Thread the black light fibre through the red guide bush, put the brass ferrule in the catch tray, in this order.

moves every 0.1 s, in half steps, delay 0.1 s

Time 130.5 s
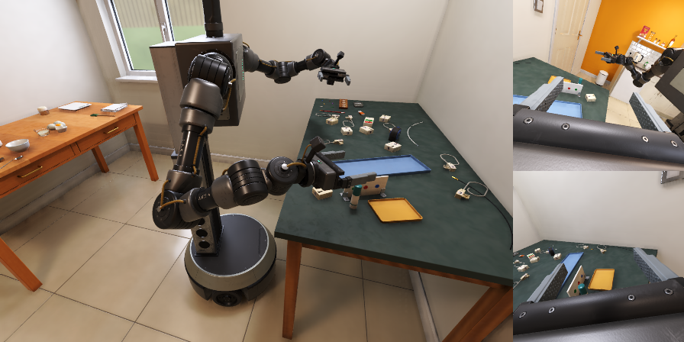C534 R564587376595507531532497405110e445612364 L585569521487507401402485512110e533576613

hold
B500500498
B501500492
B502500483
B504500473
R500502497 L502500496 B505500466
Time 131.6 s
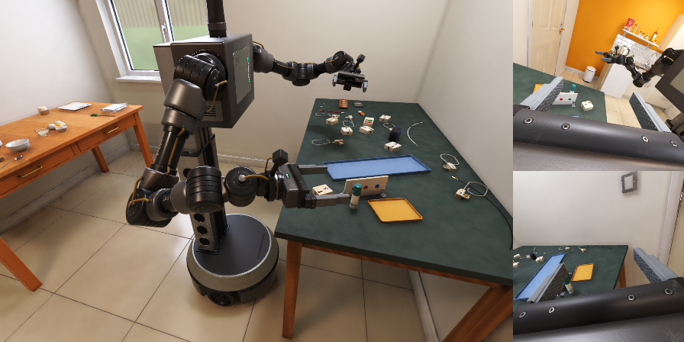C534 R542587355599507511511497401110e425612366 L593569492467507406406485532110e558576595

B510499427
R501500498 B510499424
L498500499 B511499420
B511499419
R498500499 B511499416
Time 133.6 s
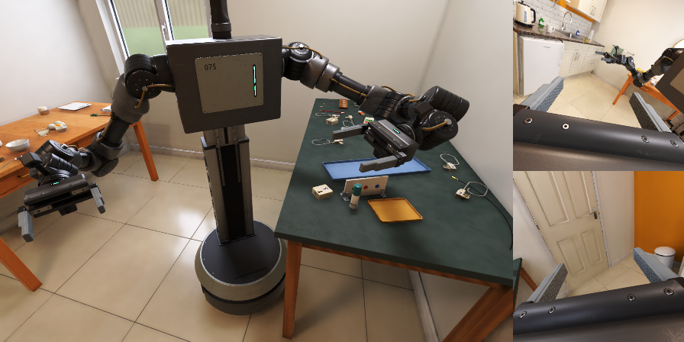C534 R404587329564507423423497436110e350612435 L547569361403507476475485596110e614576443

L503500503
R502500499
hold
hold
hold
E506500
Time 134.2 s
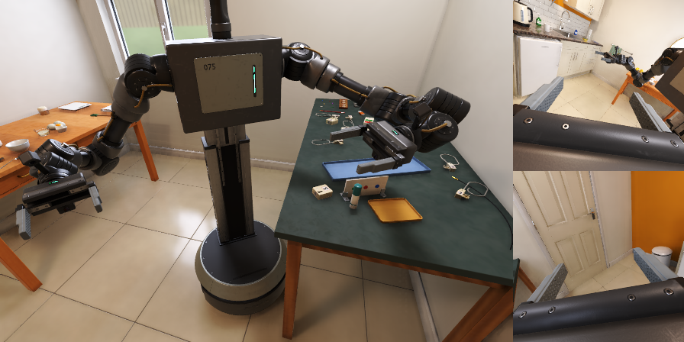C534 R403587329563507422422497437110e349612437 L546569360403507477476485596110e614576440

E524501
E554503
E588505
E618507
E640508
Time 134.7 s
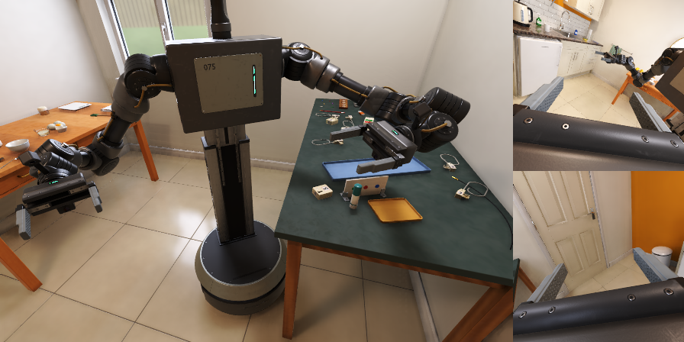C534 R403587329563507422422497437110e349612437 L546569360403507477476485596110e614576441

E652508
E651508
E640508
E618507
E586505
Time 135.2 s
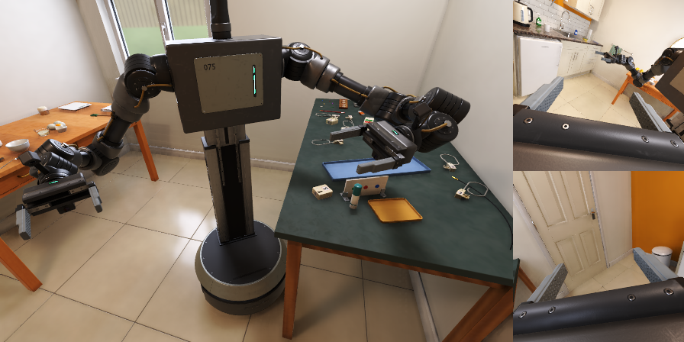C534 R403587329563507422422497437110e349612437 L546569360403507477476485596110e614576441

E551503
hold
hold
hold
hold
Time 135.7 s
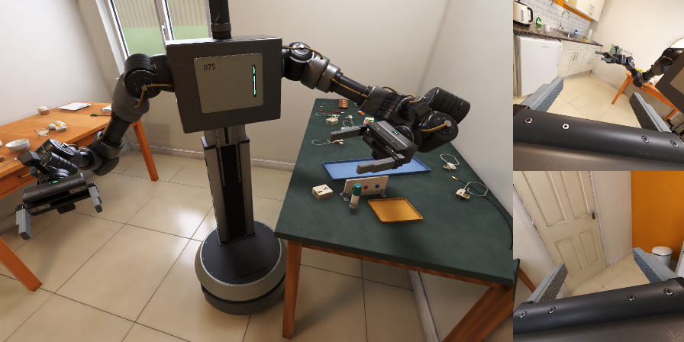C534 R403587329563507422422497437110e349612437 L546569360403507477476485596110e614576441

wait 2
L526512516506494495460
L554526530515488489460
L581540547519482486460
L592544555520480483460
L598550557520478480460
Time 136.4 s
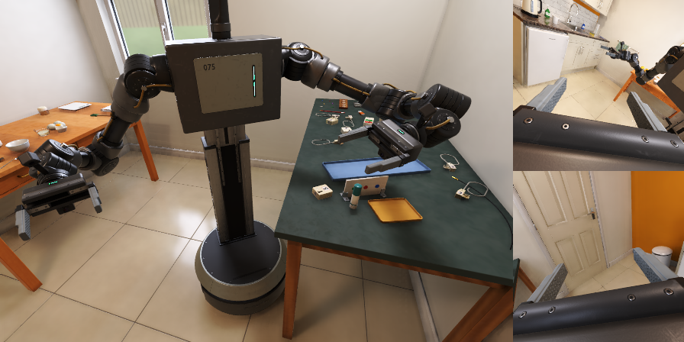C534 R403588329563507422422497437110e349612437 L553572363405513473471481594100e618574449

L600548556520476480460
L598548557520476483460
L601548557520476483470
L601548557519476481500
L601548557517474483500
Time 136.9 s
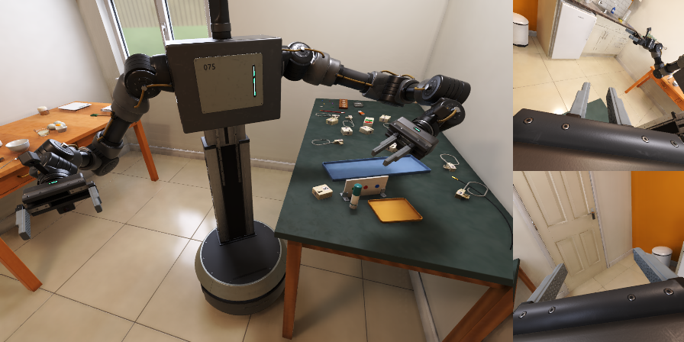C534 R403587329563507422422497437110e349612437 L579585379416534458448471580021e626567472

L600550556518474484500
L600548556518472484500
L601548557515472484500
L602548559515472484500
L602548559515472484500
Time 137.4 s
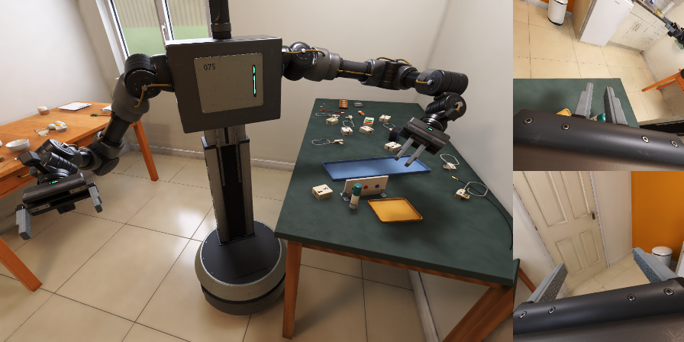C534 R403587329563507422422497437110e349612437 L604597393433551447428469562020e628557491

L601546557514472485500
L601548557514470485500
L602546559514470485500
L604546558512468486500
L605546560511468485500
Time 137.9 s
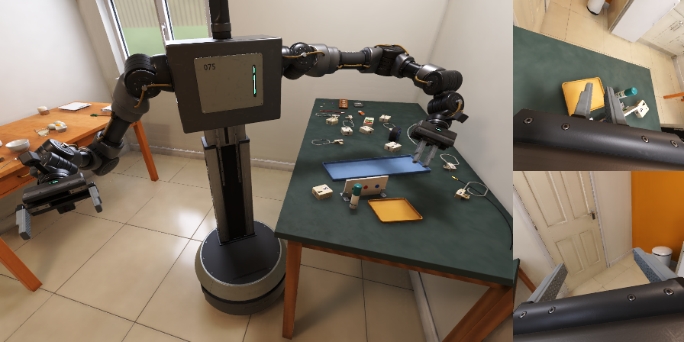C534 R403587329563507422422497437110e349612437 L628608407454565440412473539020e627545503

L605546560509468486500
L605544560509468486500
L605546560509468486500
L602544559508468487500
L604546561507466485500
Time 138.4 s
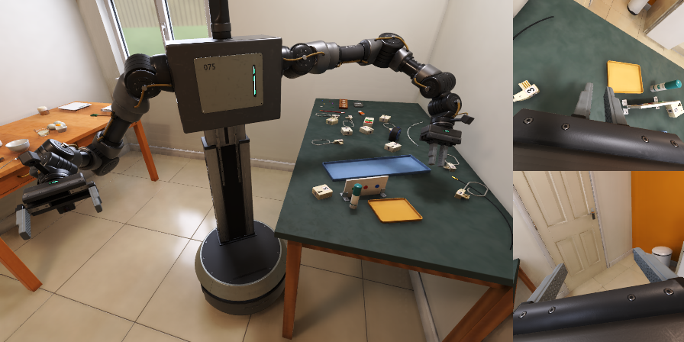C534 R403587329563507422422497437110e349612437 L654619421478574437403481512020e626538507

L606544561507466485500
L606544561507466485500
L605544562504466485500
L602544559502466486500
L600544559502466486500
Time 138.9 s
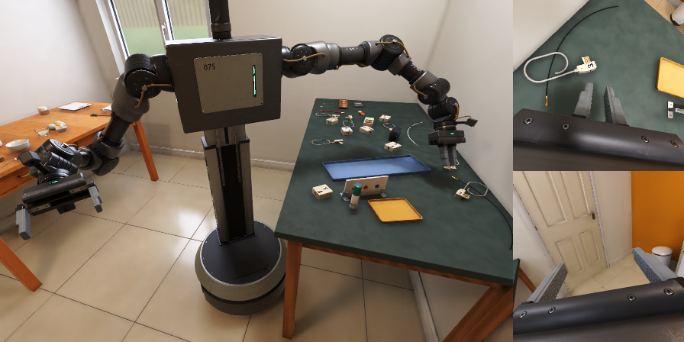C534 R403587329563507422422497437110e349612437 L679630436504578438402492484020e626541507

L585536549500470490500
L567528538500474493500
L539516523
L516508508500492497500
hold
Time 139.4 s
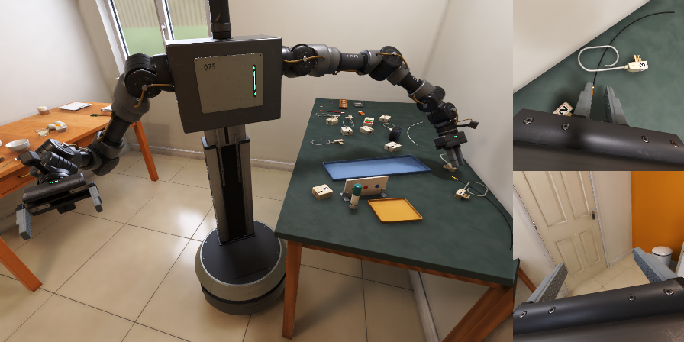C534 R403587329563507422422497437110e349612437 L698637448523578441407500463020e626550504

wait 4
L499500498
hold
hold
L503520490500498500500
L507542485500496500500
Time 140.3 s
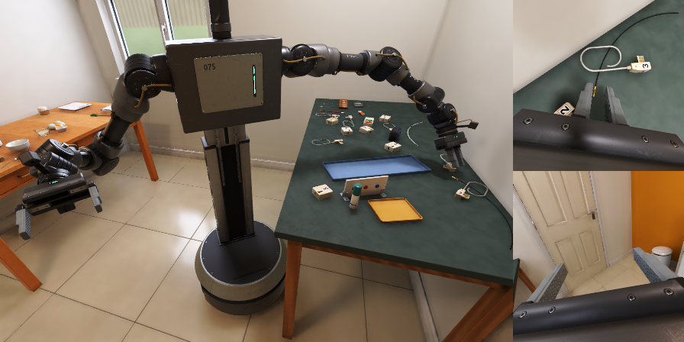C534 R403587329563507422422497437110e349612437 L698638448525578442408500462020e626550504

L507556483
L508554487500496500500
L505542489500498500500
L501530494
L500514497
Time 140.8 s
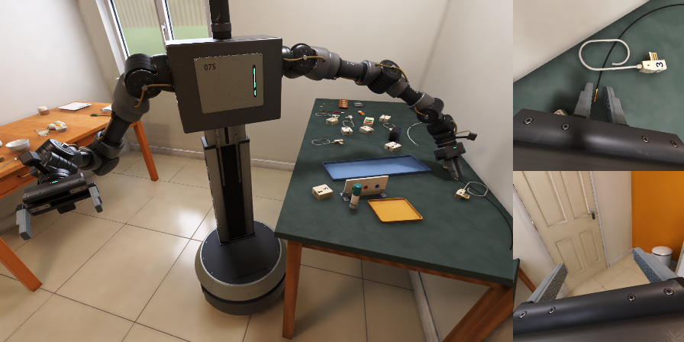C534 R403587329563507422422497437110e349612437 L699649445526578442409500459020e626562499

hold
hold
hold
L500504500501500502486
L500502500
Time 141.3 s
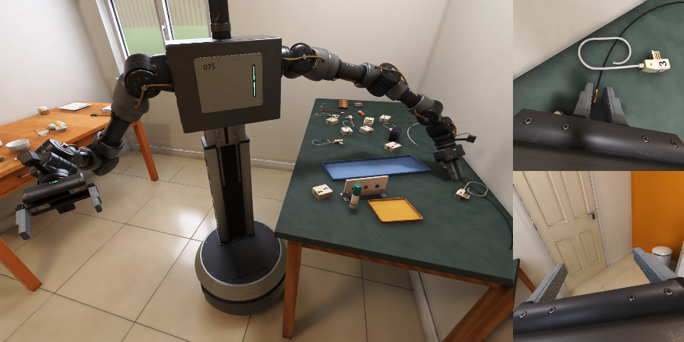C534 R403587329563507422422497437110e349612437 L699650444526577442409500459020e625564497

hold
hold
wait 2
L493496515500494500500
L486490532500490500500
L480482544503486500500
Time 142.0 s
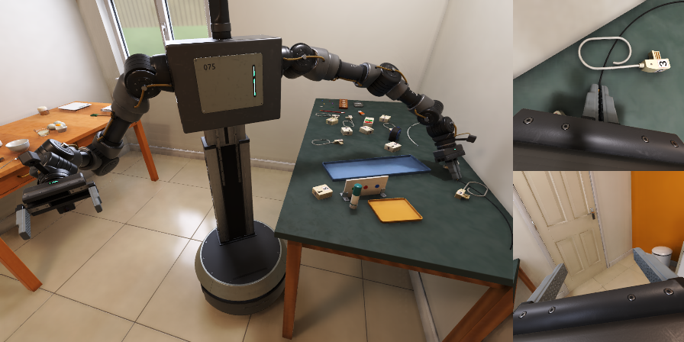C534 R403587329563507422422497437110e349612437 L699650444526578443409500459003e625563498

L478480541501486502500
L477480536501488502500
L479486532501490502500
L486490522
hold
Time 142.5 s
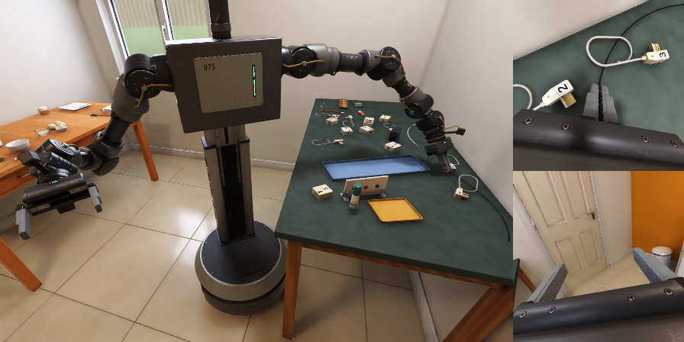C534 R403587329563507422422497437110e349612437 L694646454531579447414500449003e626549507

hold
hold
L509492513499494498500
L521484529496490498500
L529484540496488498500
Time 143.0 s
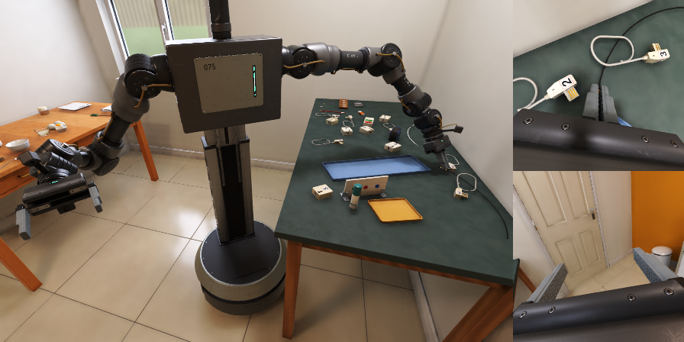C534 R403587329563507422422497437110e349612437 L694645457533579448416500446003e626547507

L531490542499488498500
L531496539500488500500
L529498536500488500500
L519498523500492500500
hold
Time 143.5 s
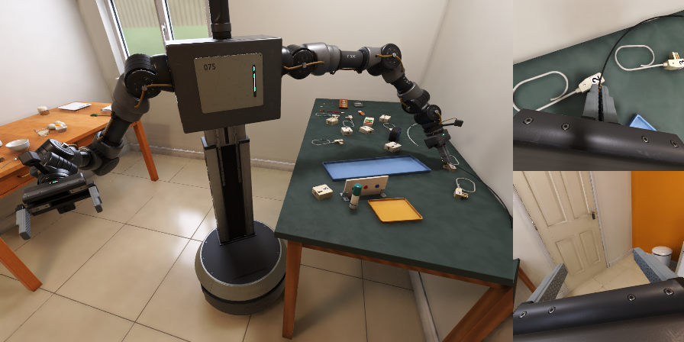C534 R403587329563507422422497437110e349612437 L702643466539578450421500438003e625547508

hold
hold
L479490515500490500500
L458476533501480502500
L440464551503472500500
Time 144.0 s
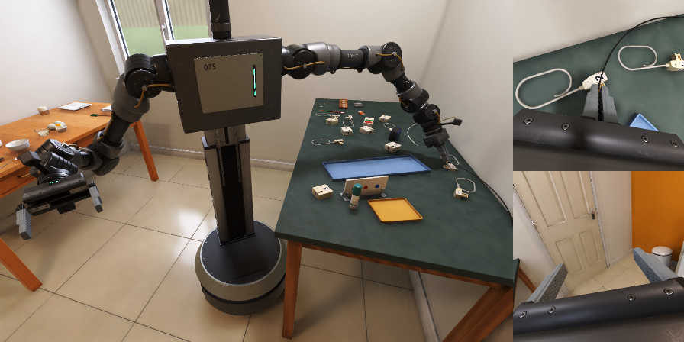C534 R403587329563507422422497437110e349612437 L700642469541578452424500435003e625545508

L433460554501470502500
L428462555502470503500
L427466553502468503500
L423470551502466503500e483424500
L423474546501466504500e483436500
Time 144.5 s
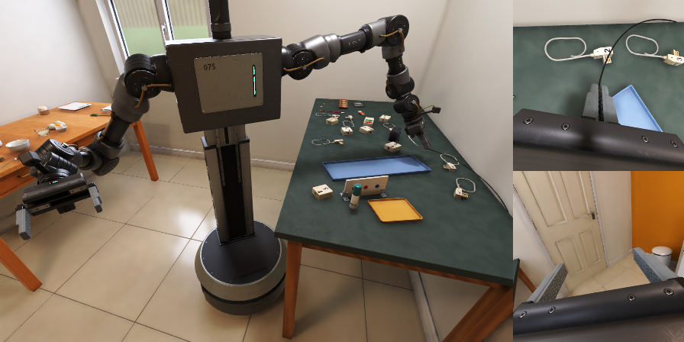C534 R403587329563507422422497437110e349613437 L685634480550579464441500419003e624522506

L420478543501464504500
L419482539502462506500
L417486536502460506500
L418490533502460506500
L414492531502462506500
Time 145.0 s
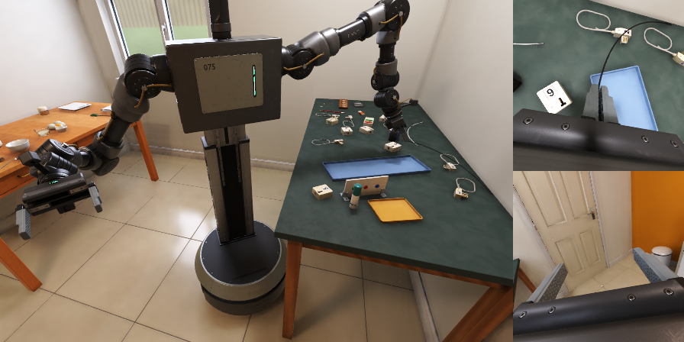C534 R403587329563507422422497437110e349613437 L664628491556581483472499404003e620508505

L412494529502466506500
L410498526502470506500
L408504523501474504500
L416506517501478504500
L428506513501482504500
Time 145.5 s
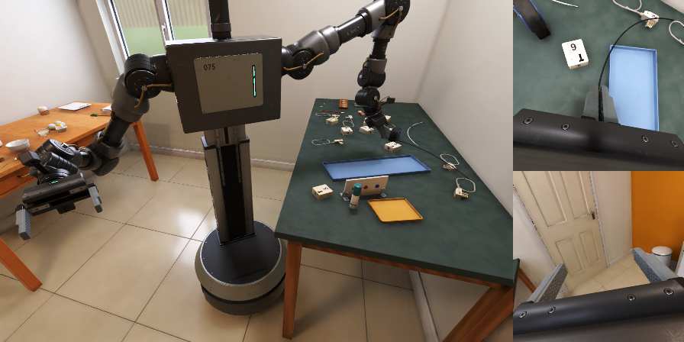C534 R403587329563507422422497437110e349613437 L642627498554584499499500400003e619504504

L457504509
hold
hold
hold
L500500500
hold
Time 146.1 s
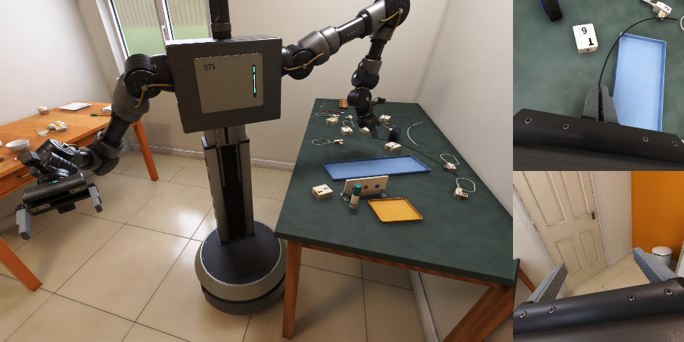C534 R403587329563507422422497437110e349613437 L634628499553585502505500400003e619506505

L500500497
L501500494 B499500501
R502500499 L503500490 B497500502
R504500499 L502500489 B496500503
R504498499 L505500486 B494500504
R504500499500498500500 L504500482 B493500505
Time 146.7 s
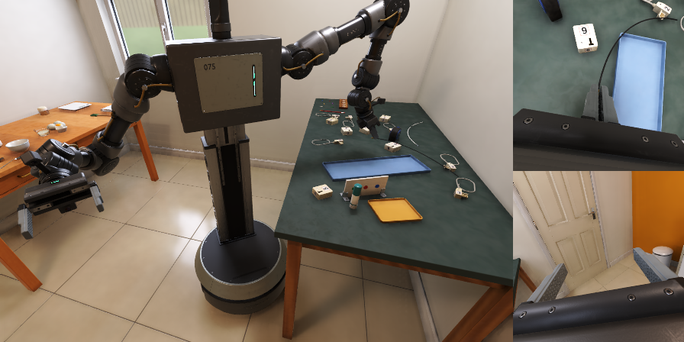C534 R404587330563507423423497437110e349613437 L634628499553585503505500400003e619506505

R506500498 L507500475500502500500 B492500506
R506500498 L508498470 B491500507
R505500497 L510498466500502500500 B489500508
R504500499 L510500462500502500500 B488500508
R503500501 L511500459500504500500 B487500509
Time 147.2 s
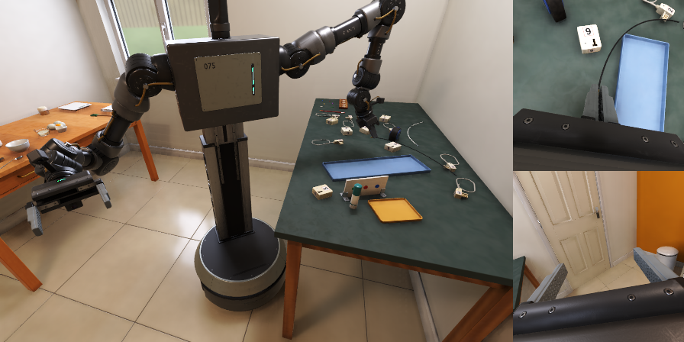C534 R407587332566507425425497434110e349613437 L634628501553585503506500400003e618505510

R503500501500498500500 L512500453500504500500 B487500510
R503498498 L514500449500504500500 B486500511
R503500498 L514500445500504500500e510506467 B485500511
R503500498 L516500444500504500500e510506465 B484500511
L516498443500504500500e511508465 B483500511
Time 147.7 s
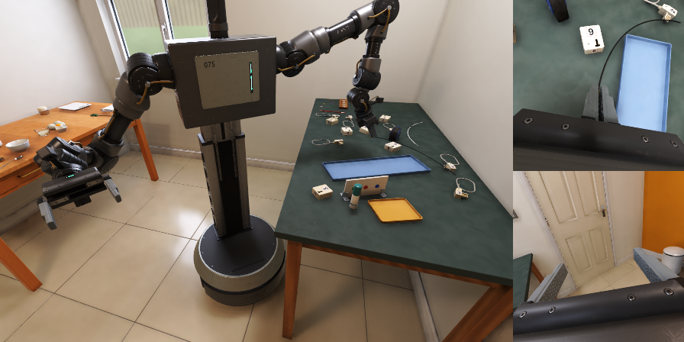C534 R411587337569507428428497431110e348613439 L634628503553585504507500400003e616507516

L516498438500504500500e510510468 B483500512
R503500501 L516500438500504500500e511512468 B483500512
L517500439500506500500e509510464 B483500512
L518500436500506500500e510510457 B483500513
R500500500 L517500437500506500500 B483500513
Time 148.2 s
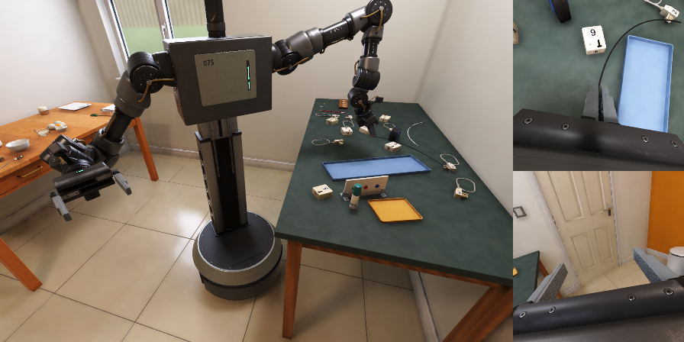C534 R414587343572507431431497428110e347613442 L634628504553585504507500400003e614509522

L515500437 B483500512
L515498437498504501500 B483500512
R498500501 L516498437500506500500 B484500512
L516500440500506500500 B485500511
R498500501 L515500438500506500500 B485500510
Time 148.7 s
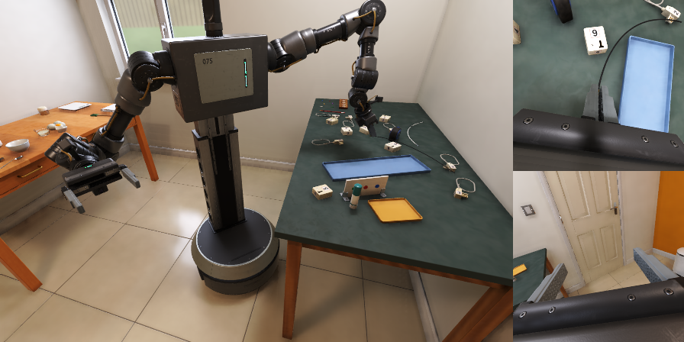C534 R417587349575507434434497425110e345613445 L634628504553585504507500400003e611511526

R497500499 L513500442 B486500510
L512498447499504498500 B487500510
R496500500 L511500450499504498500 B487500509
R496500500 L511500453500506500500 B488500508
R495500503 L509500458 B490500507
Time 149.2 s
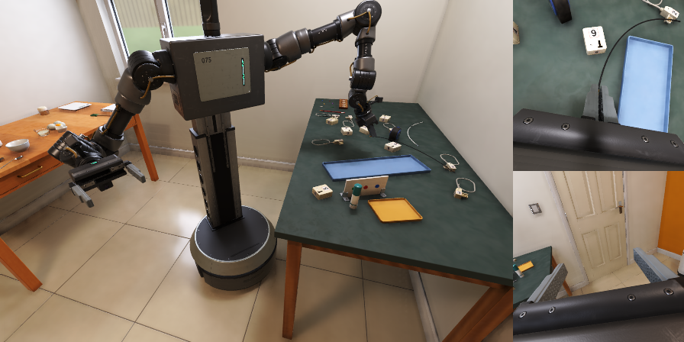C534 R418587354577507437437497422110e344613448 L634628504553585504507500400003e607511526

R494500501 L508498461498504501500 B492500506
R496500500500502500500 L507500464 B493500505
R496500500 L506500469500504500500 B494500504
R496500502 L505500476 B495500503
R494500501 L504500480500502500500 B496500502
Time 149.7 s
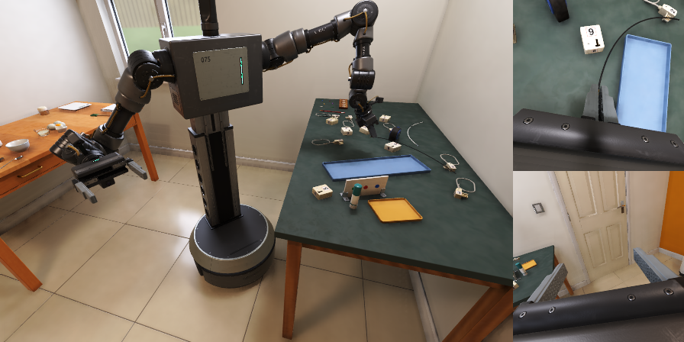C534 R418587357578507438438497422110e342613450 L634628502553585503506500400003e604512526

R494500501 L501500487500502500500
R494500501500502500500 L500500491
R496500502 L500500491
hold
R498500501
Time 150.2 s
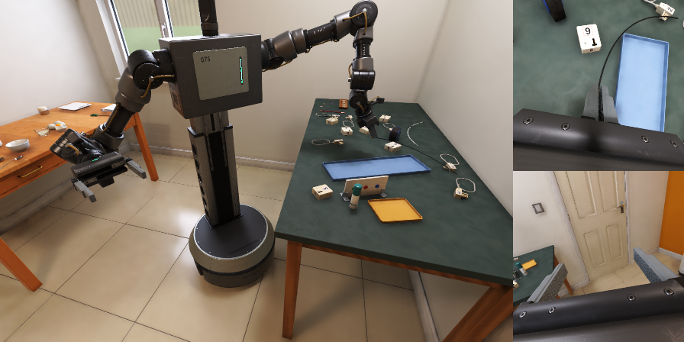C534 R417587358578507437437497422110e342612452 L634628501553585503505500400003e604512525

hold
hold
hold
L472500506499488503500
L442500512499476507500
